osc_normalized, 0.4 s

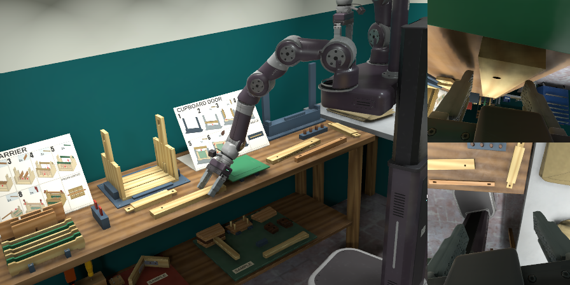R 296 -306 475, 0 0 -100, 0 -100 0, 94. L 469 470 25, 17 70 -70, -97 23 0, 70. Base. Camera -607 1481 832, 65 -65 -38, -73 -68 -9

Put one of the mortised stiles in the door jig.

[0.000, 0.000, 0.000, 0.000, 0.000, 0.000, -1.00, -0.001, 0.006, -0.024, 0.000, 0.000, 0.000, -0.49, 0.000, 0.000, 0.000]
